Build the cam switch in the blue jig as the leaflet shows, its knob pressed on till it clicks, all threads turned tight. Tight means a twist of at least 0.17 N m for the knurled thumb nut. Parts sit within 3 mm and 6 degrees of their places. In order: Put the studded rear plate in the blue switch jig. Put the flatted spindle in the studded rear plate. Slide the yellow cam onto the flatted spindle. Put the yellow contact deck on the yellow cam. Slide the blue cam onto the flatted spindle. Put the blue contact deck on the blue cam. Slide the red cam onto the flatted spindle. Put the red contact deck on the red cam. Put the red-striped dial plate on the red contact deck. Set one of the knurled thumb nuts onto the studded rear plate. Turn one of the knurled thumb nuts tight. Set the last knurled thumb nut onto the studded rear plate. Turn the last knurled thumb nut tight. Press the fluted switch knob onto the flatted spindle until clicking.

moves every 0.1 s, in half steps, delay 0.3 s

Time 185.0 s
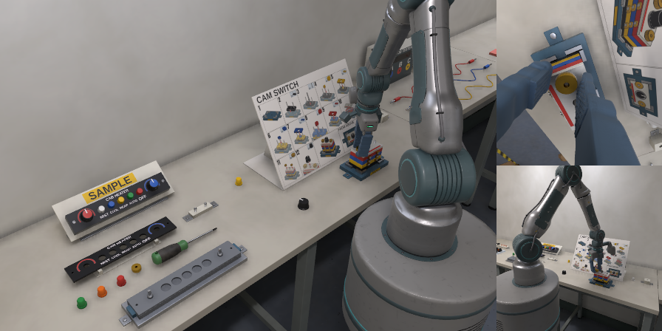C536 R586717577500599513497487599031e593571518

hold
R498474496502500500504
R494454494
R480446484500498500500
R462458473
R431478457500496500500
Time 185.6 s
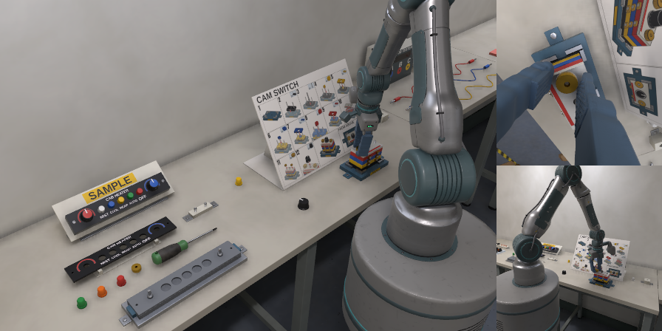C536 R586715577500599513497487599031e593570517

R407496441500496500500
R393506430498494500500
R389510428498492500500
R389512428500492502500
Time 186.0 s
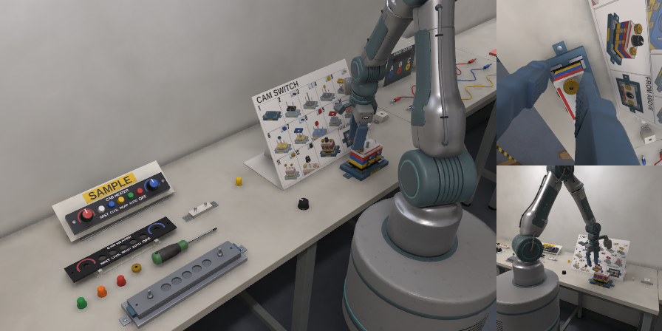C536 R578707572499599514495486599035e590566508

R389512426498492502500
R389512426498492502500
R387512426498492502500
R387512426498492502500
